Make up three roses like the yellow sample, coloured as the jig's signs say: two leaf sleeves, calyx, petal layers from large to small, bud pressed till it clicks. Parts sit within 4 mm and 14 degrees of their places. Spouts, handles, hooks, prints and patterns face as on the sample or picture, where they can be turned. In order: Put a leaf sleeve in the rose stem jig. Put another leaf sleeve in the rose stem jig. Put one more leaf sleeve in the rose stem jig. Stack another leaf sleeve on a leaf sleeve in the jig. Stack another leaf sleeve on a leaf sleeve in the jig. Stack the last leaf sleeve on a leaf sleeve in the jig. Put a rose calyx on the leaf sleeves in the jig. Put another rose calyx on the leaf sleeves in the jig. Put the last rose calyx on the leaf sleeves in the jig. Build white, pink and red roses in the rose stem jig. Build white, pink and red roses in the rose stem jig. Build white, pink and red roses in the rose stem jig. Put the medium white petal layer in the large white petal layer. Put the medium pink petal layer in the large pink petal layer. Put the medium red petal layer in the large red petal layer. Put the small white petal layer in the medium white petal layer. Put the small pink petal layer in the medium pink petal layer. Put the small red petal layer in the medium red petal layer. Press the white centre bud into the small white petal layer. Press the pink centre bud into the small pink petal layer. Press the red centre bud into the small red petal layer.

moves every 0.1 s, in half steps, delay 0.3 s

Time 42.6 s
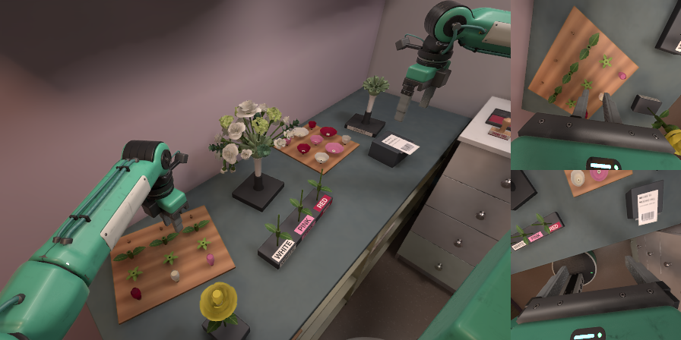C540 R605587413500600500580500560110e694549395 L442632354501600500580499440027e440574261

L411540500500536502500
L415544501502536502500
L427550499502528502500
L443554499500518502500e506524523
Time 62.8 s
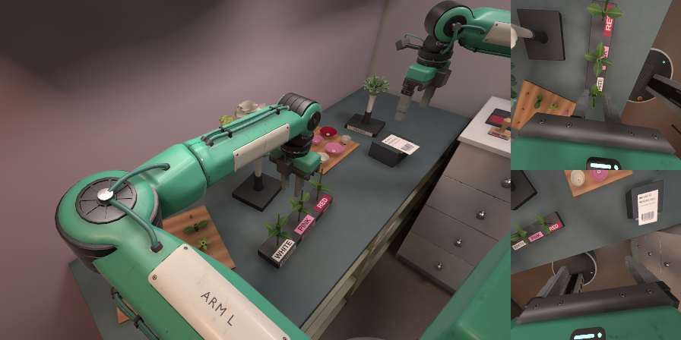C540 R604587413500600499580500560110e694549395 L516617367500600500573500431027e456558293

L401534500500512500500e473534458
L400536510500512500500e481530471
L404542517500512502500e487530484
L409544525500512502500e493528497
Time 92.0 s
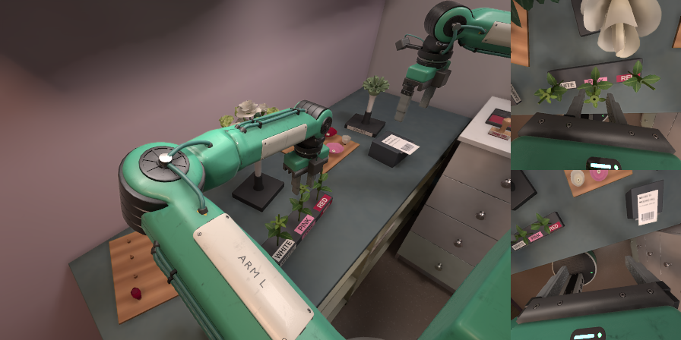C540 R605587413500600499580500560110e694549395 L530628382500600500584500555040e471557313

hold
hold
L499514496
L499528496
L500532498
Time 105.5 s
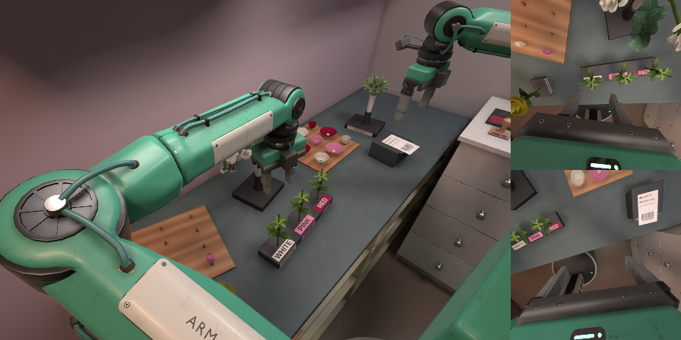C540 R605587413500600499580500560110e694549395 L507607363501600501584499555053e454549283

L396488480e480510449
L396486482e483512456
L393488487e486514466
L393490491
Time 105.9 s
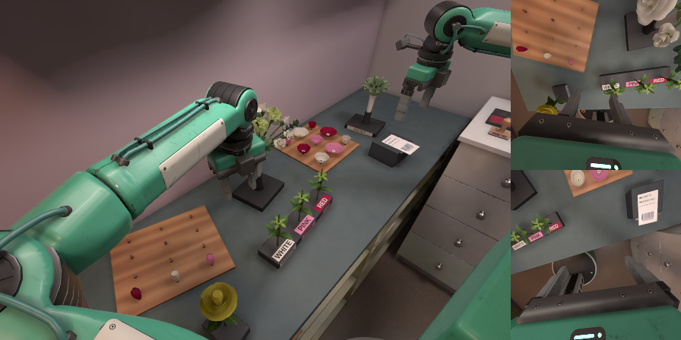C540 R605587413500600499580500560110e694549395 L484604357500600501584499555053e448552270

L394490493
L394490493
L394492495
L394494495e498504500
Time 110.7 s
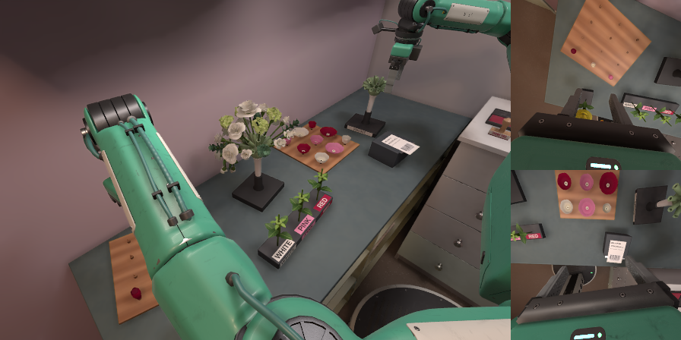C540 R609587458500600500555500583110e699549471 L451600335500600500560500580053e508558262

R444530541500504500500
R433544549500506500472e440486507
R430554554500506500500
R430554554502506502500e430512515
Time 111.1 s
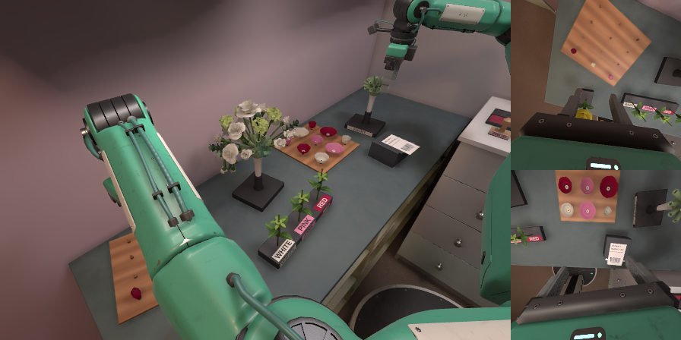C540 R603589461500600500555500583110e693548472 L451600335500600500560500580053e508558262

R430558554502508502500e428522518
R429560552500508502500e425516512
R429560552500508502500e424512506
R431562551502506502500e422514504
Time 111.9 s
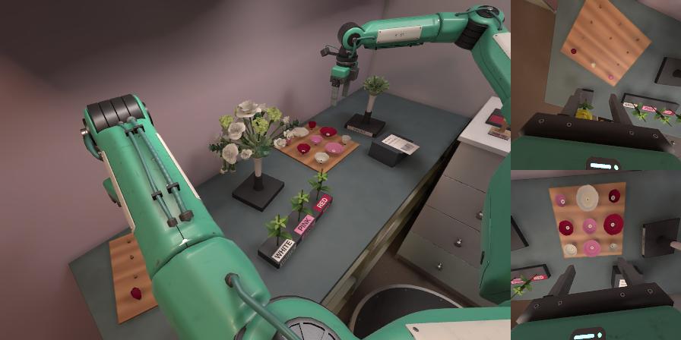C540 R573615484501600500563500577082e663552475 L451600335500600500560500580053e509558262

R435568549502506502500
R437568547502508502500
R444566541
R453560534500504502500
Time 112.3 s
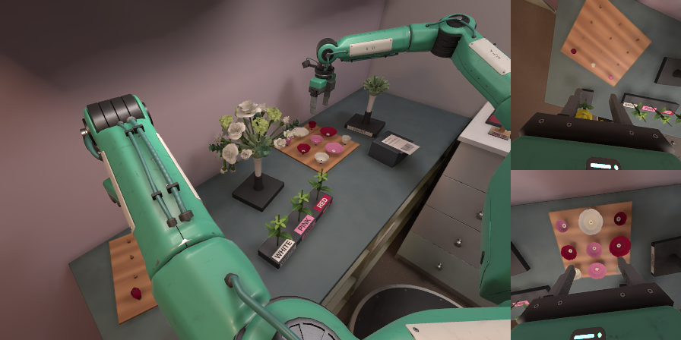C540 R558629495501600500567500574082e646559474 L451600335500600500560500580053e509558262

R469546523500504502500
R484532513
R497514505
hold
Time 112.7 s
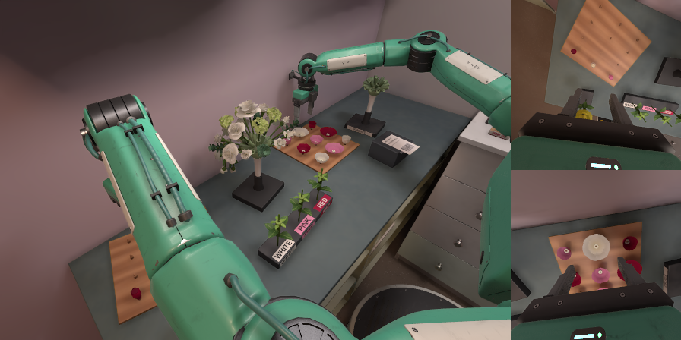C540 R547643503500600499570500571082e632569472 L451600335500600500560500580053e509558262

hold
hold
hold
hold
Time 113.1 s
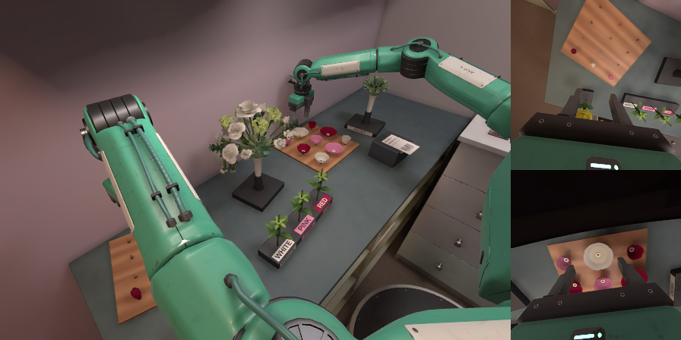C540 R545646504500600500571500571082e631570471 L451600335500600500560500580053e509558262

hold
R504496497
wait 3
R504516499
R508534499
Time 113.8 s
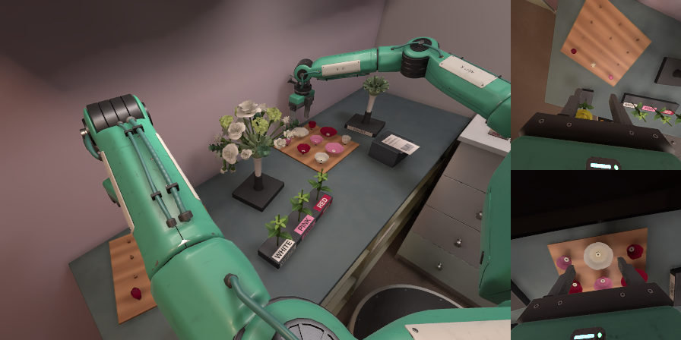C540 R546646504500600500571500571082e631570471 L451600335500600500560500580053e509558262

R510544500e490520500
R510544500500498500500
R506542499
R504540497
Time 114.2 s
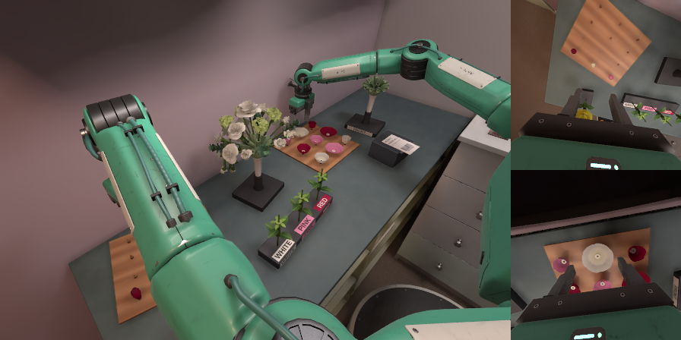C540 R547652505500600500571500571082e631573472 L451600335500600500560500580053e509558262

R502538498
R502534500
R502528500
R502522498500500500497
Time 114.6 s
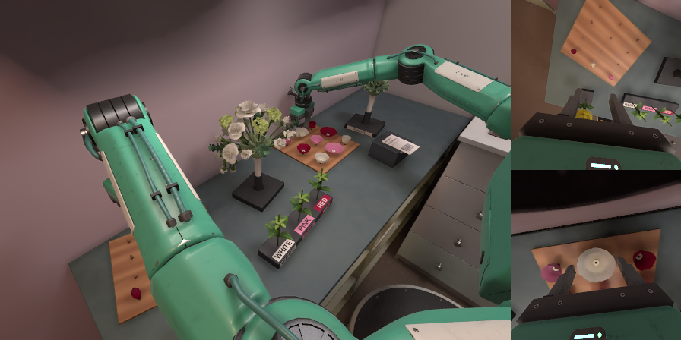C540 R547661504500600500570500571082e630577472 L451600335500600500560500580053e509558262

R502508498
R502496498500500500497
R502490500
R504490499500500500497
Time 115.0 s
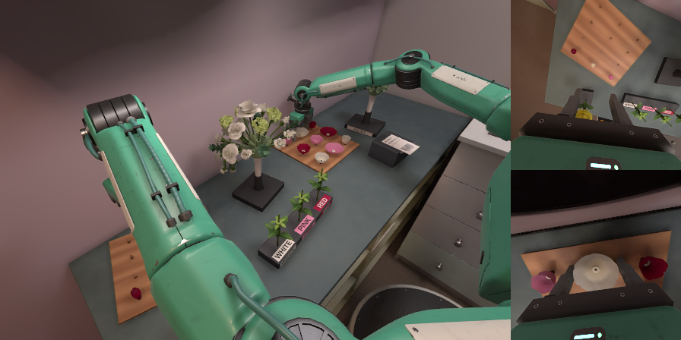C540 R547666505500600500570500571079e629580472 L451600335500600500560500580053e509558262

R504490499
R502490498500500500497
R500490498
R500492498500500502497
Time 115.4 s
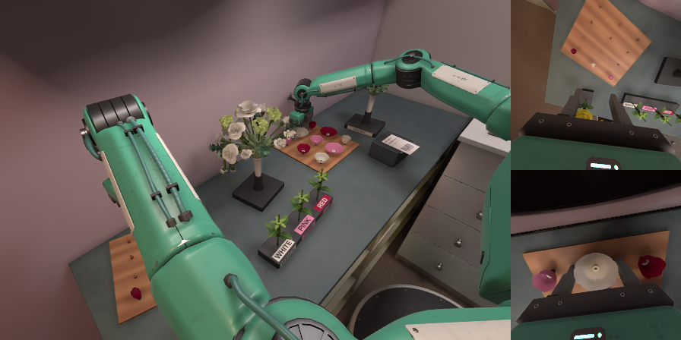C540 R547665505500600500570500571073e630579472 L451600335500600500560500580053e509558262

R502490500
R504492499500500500497
R502490498
R502492498500500500497
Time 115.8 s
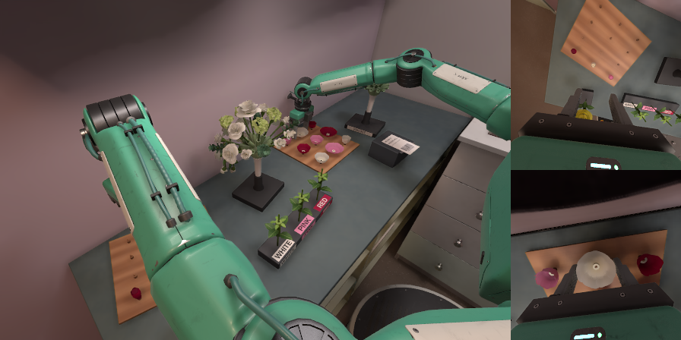C540 R547663505500600500570500571067e630578472 L451600335500600500560500580053e509558262

R502492500
R502494500500500500497
R502494500
R502494498500500500497
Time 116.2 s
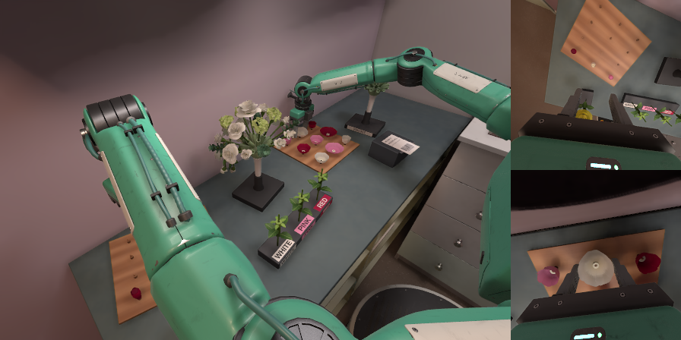C540 R547662504500600500570500571061e630577472 L451600335500600500560500580053e509558262

hold
R502496500500500500497
R502496500
R502496498500500500497
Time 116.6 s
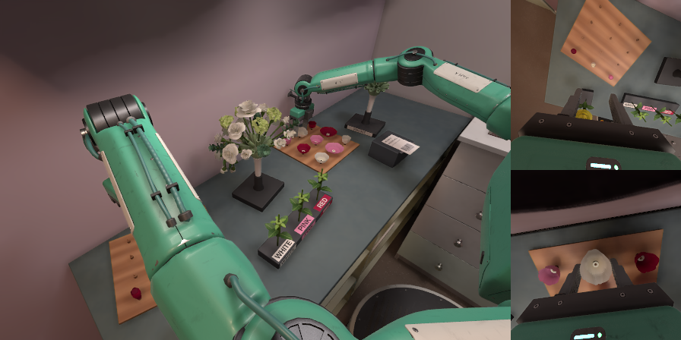C540 R547661504500600500570500571055e630577472 L451600335500600500560500580053e509558262

hold
R502498500500500500497
hold
R502498498500500500497
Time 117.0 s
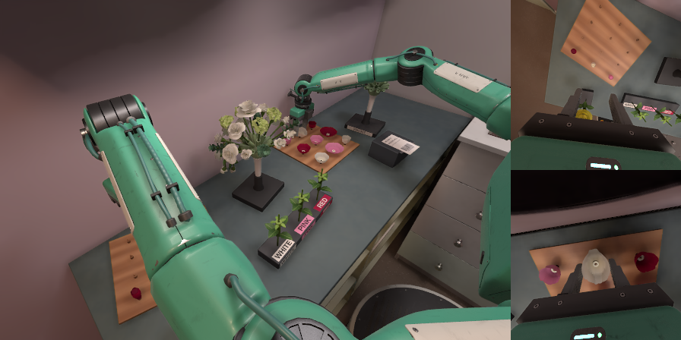C540 R547661504500600500570500571049e630577472 L451600335500600500560500580053e509558262

hold
R502498500500500500497
R502498500
R502498498500500500497
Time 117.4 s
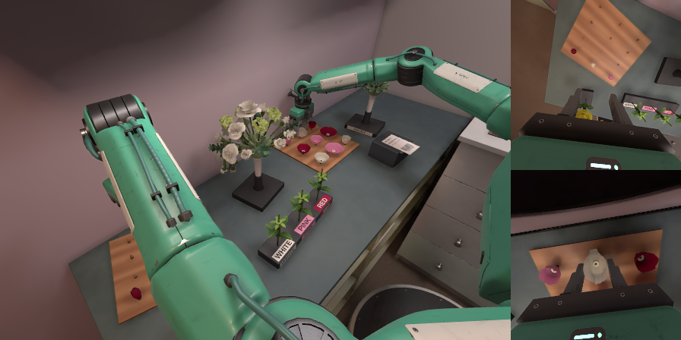C540 R547661504500600500570500571043e630577472 L451600335500600500560500580053e509558262

hold
R504498499502500502497
hold
R502498500500500500497
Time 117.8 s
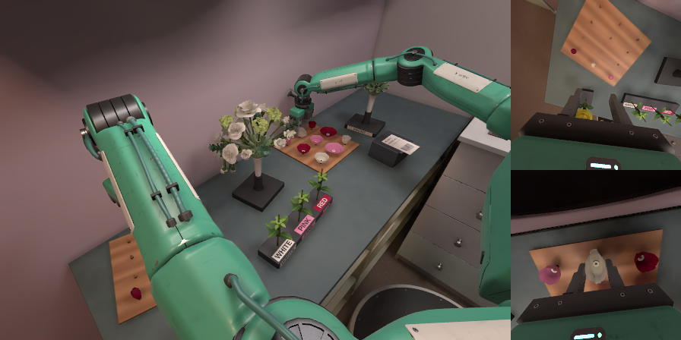C540 R547661504500600500570500571037e630577472 L451600335500600500560500580053e509558262

hold
hold
hold
hold
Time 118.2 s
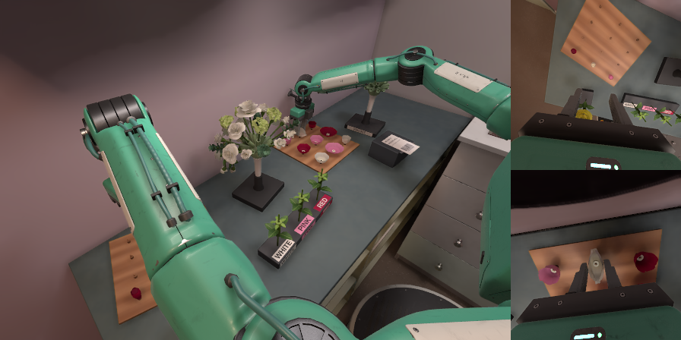C540 R547661505500600500570500571031e630577472 L451600335500600500560500580053e509558262

R502484500
R504470497
R505456493
R508448485e506470499
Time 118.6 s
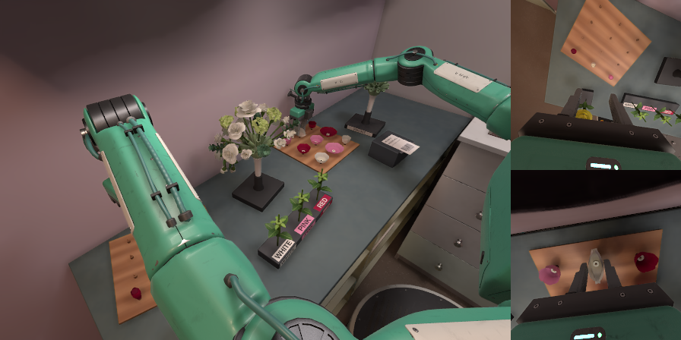C540 R547660505500600500570500571031e631577472 L451600335500600500560500580053e509558262

R516438459e523454502
R524430433
R527432417
R526440407500498500500
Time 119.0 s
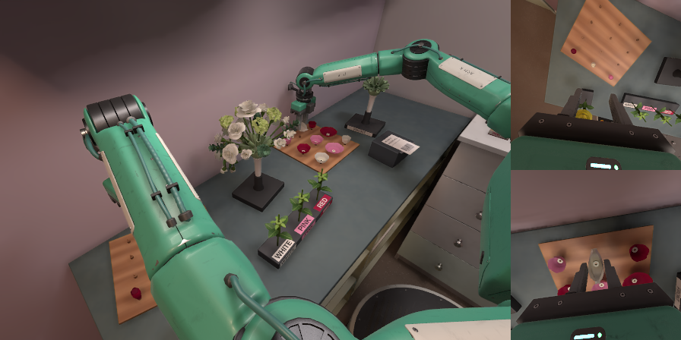C540 R549649500500600500570500571031e635569473 L451600335500600500560500580053e509558262

R521448402
R518452398498498498500
R516456396498498498500e509464491
R514458395e500464488
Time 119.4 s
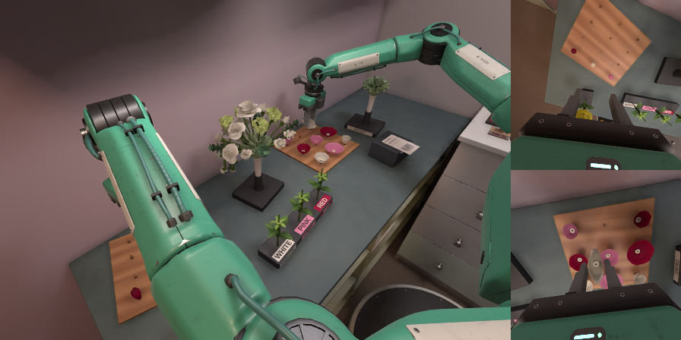C540 R554637481500600501569500572031e644559474 L451600335500600500560500580053e509558262

R509460393500498500500e492466485
R505462392498496500500e481470483
R499466391e475472480
R495468391e466472477
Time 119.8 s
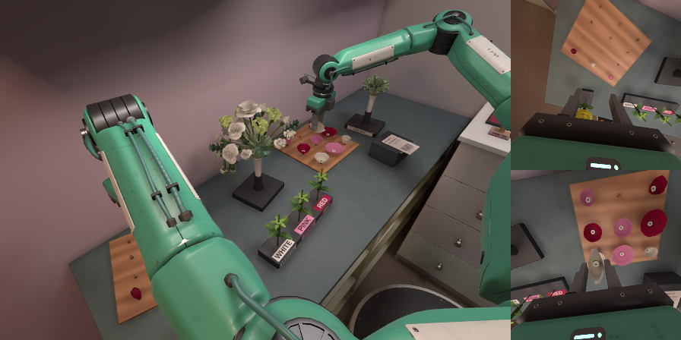C540 R556628459500600501568500573031e646550472 L451600335500600500560500580053e508558262

R491468392500498500500e457472472
R489470392e453472469
R483472393498498500500e446476464
R477474394498498500500e441476459
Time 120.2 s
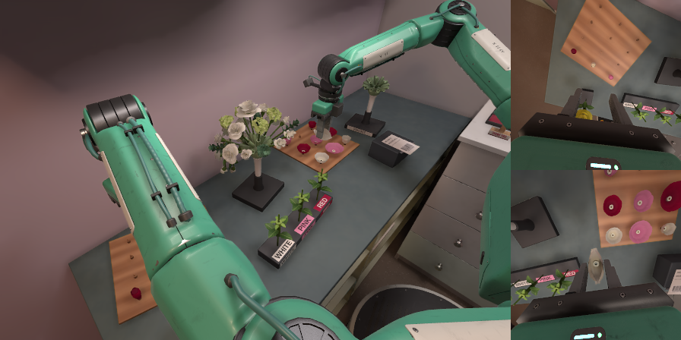C540 R555621436500600500567500574031e640543467 L451600335500600500560500580053e508558262

R473478395e434480454
R469480396500498500500e431482448
R463480396500496500500e428486445
R458482399e428490441
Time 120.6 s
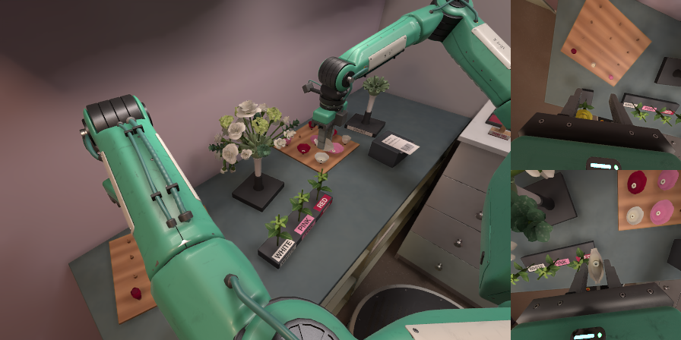C540 R550615413500600500566500575031e629537458 L451600335500600500560500580053e509558262

R452484402498498500500e427494437
R448488405498498500500e427500433
R443492408e426508429
R439496410500498502500e427514424
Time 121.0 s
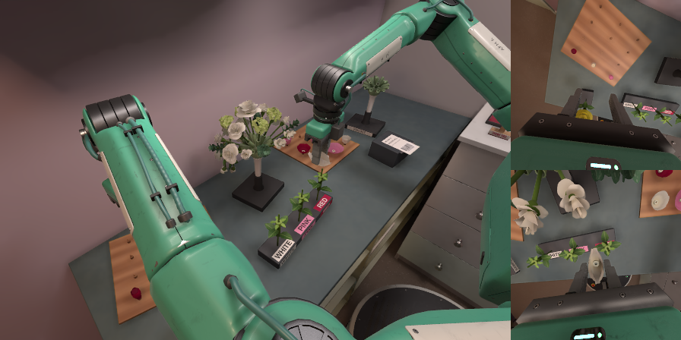C540 R541612391500600500565499576031e614534444 L451600335500600501560500580053e508558262

R434502413e429522420
R431508420498498502500e431528420
R432516432e437536425
R439524445e445540434
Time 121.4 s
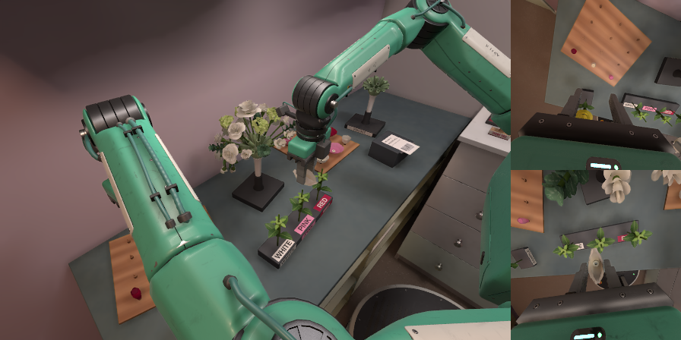C540 R527611372500600501564499577031e599536428 L451600335500600500560500580053e508558262

R460528466500498502500
R479526485
R496516499
R500504502
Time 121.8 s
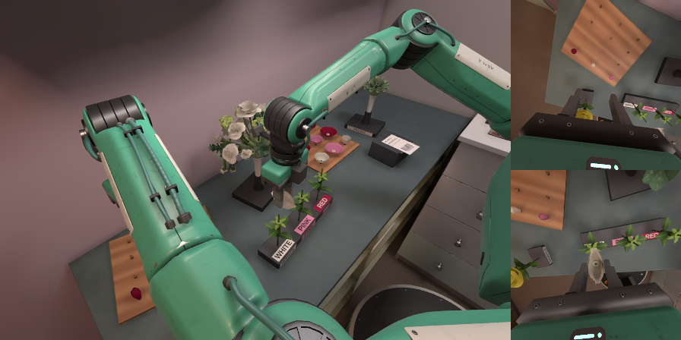C540 R514616359500600500563500578031e588543414 L451600335500600501560500580053e508558262

hold
hold
hold
hold
R504498501
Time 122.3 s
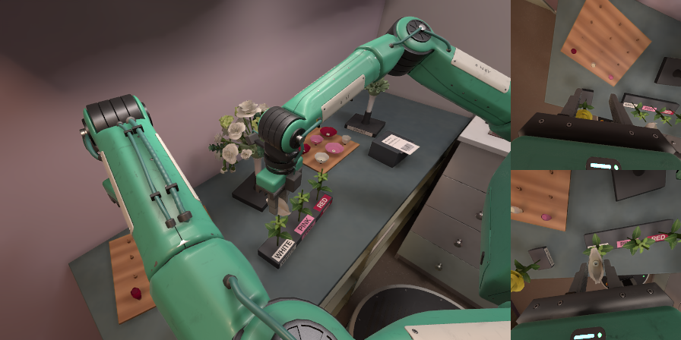C540 R513618359500600500563500578031e587544413 L451600335500600500560500580053e509558262

R505498503
hold
hold
hold
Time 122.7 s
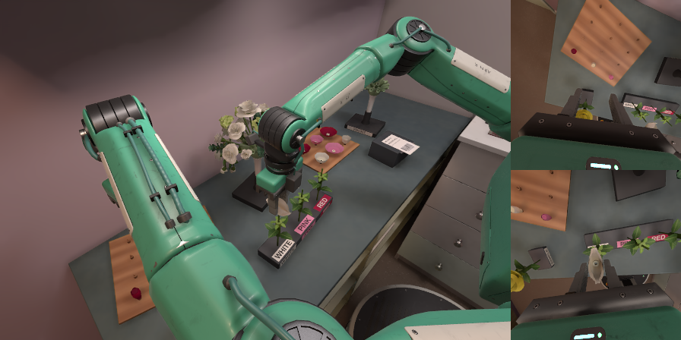C540 R513618359500600500563500578031e587544414 L451600335500600501560500580053e508558262

R505502505500502498500
R507506509
R505510507
R505512503
R502514500
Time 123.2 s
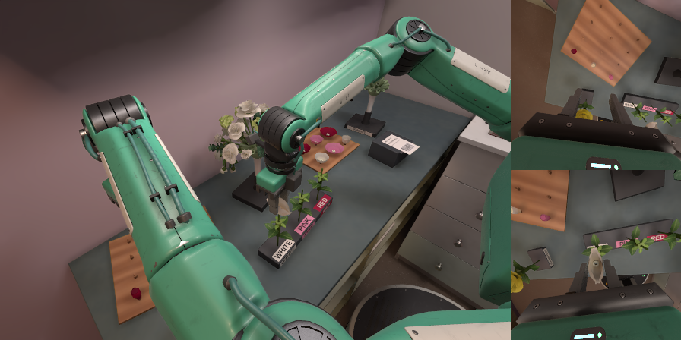C540 R513619360500600500563500577031e587545414 L451600335500600501560500580053e509558262

R502514500
R502514500
R504514501
R504514501
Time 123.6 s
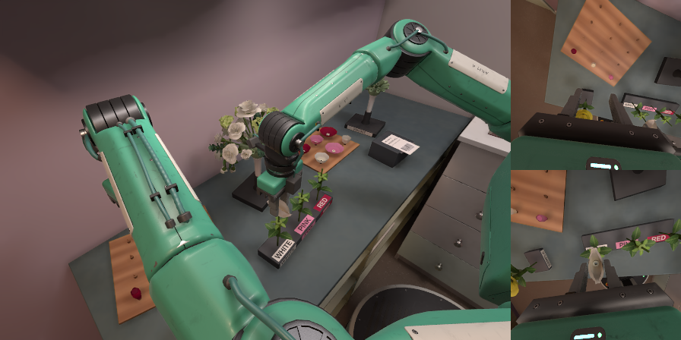C540 R513623360501600500563500577031e586546415 L451600335500600501560500580053e508558262

R504512499
R502508500
R502502500
hold
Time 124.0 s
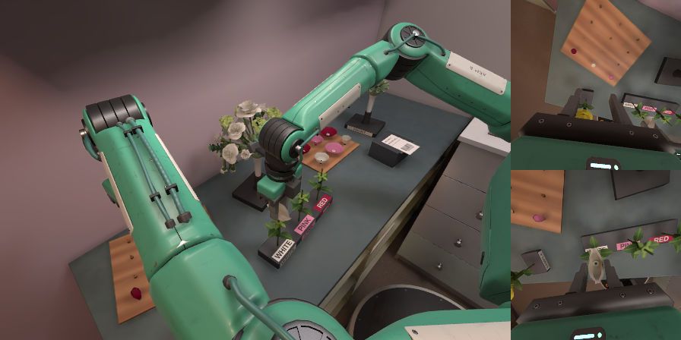C540 R514626360501600500563500577031e586548415 L451600335500600500560500580053e509558262

hold
R504502501
R504510501
R502512500
R502510500
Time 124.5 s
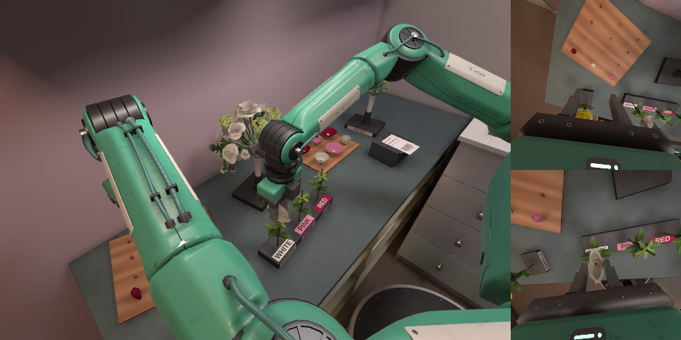C540 R514627360500600500563500577031e586548415 L451600335500600501560500580053e509558262

R502506502
R504502501500500500540
R504500501500500500540
R502498500500500500540
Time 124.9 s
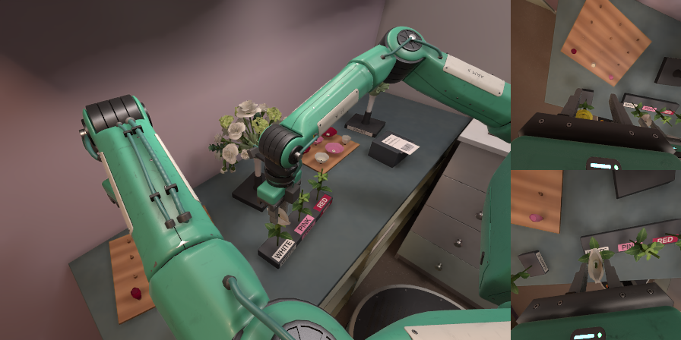C540 R513629360501600500563500577031e585550415 L451600335500600501560500580053e509558262

R502498500
hold
hold
R504494501
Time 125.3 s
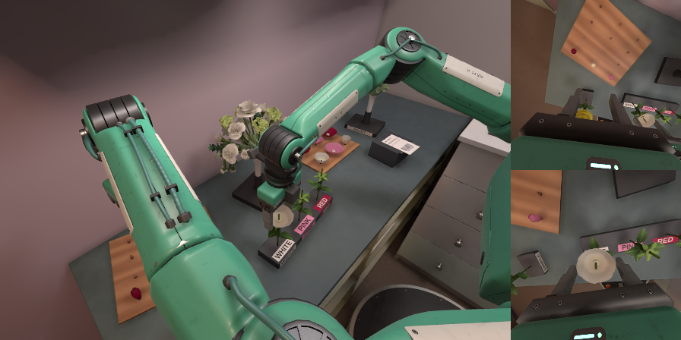C540 R513629360501600500563500577082e585550415 L451600335500600501560500580053e509558262

R505472503
R511450508e513474504
R537442531e531460530
R563450555500502500500e552456561
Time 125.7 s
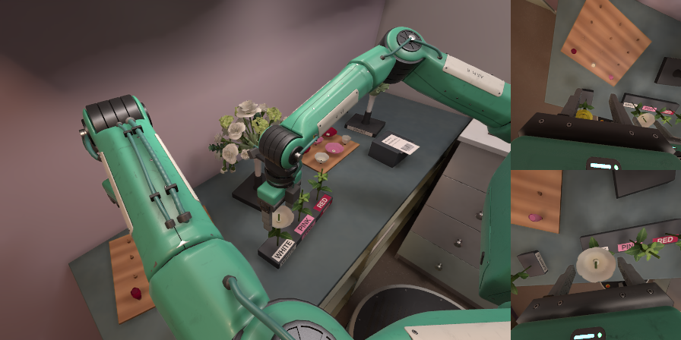C540 R514627360501600500563499577082e585549415 L451600335500600500560500580053e509558262

R576464573e561464577
R578478581500502500500e565474581
R574488585500502500500e567482578
R573494588500504500500e569490576
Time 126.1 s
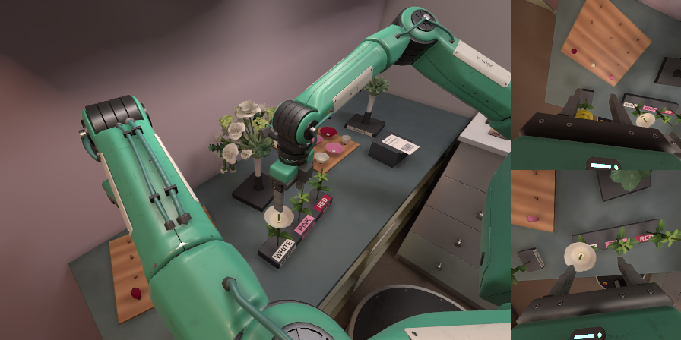C540 R525617371500600500564500577082e596539426 L451600335500600501560500580053e508558262

R569498590e570496574
R567504593500502498500e570502570
R563506593500502498500e571506566
R561508594500504500500e573510561
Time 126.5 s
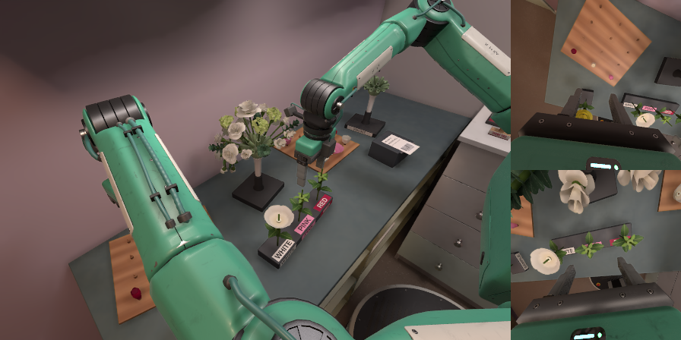C540 R539616389500600500565500576082e611535443 L451600335500600501560500580053e509558262

R558510596e574516557
R556514596500502500500e573520553
R554516597500502500500e573524549
R552518599502504500500e570526544
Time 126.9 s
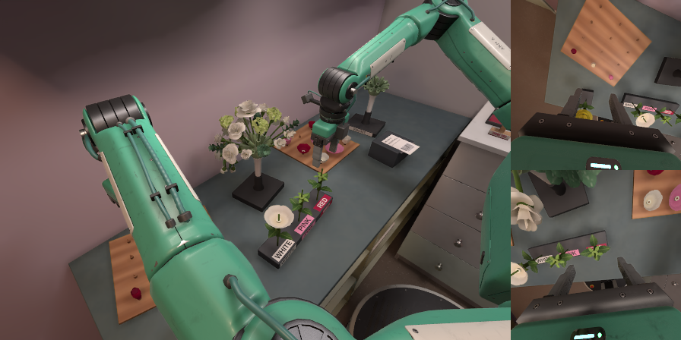C540 R552618409500600500567501574082e628537457 L451600335500600501560500580053e508558262

R548522600e567530540
R546526598500502500500e564532536
R544530598500502500500
R542532597500504500500
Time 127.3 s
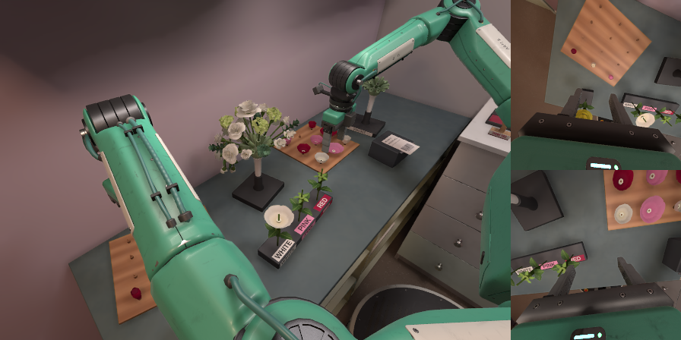C540 R563622431500600500568500573082e645542467 L451600335500600500560500580053e508558262

R539538595e551552528
R537544593502502500500e547560527
R533554590502502500500
R529562582500504500500
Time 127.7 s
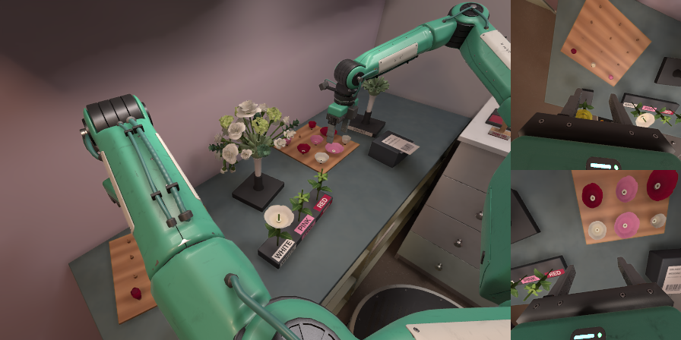C540 R571630452500600499570501572082e659551475 L451600335500600500560500580053e508558262

R523568565e521550515
R518568548e508554513
R510556527
R504538512
